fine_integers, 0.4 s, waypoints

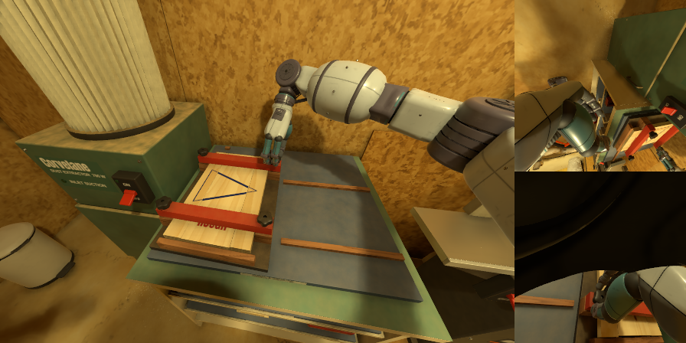R 749 -69 909, 0 0 -100, -86 51 0, 31, tips 22 33 154, 30 84 155, 6 85 155. L 297 474 912, 51 -86 0, 0 0 100, 45, tips 21 -25 153, 30 -90 154, 6 -90 155. Base. Head 0 40. Camera 258 0 1255, 77 0 -64, 0 -100 0
74928,-6896,90950,15626,-27248,0,3148,2179,3255,15365,3008,8385,15483,584,8501,15478,29657,47363,91214,15311,4180,4227,4521,2146,-2484,15267,2998,-9041,15436,617,-9048,15486,0,0,0,-10,6990

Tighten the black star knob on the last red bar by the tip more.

74930,-6892,90939,15625,-27248,-2,1208,2398,6101,14381,2897,6144,14839,579,7348,15114,29671,47390,91248,15293,4139,4180,4597,2155,-2481,15268,3005,-9091,15471,618,-9078,15438,-9,0,-1,-22,6994
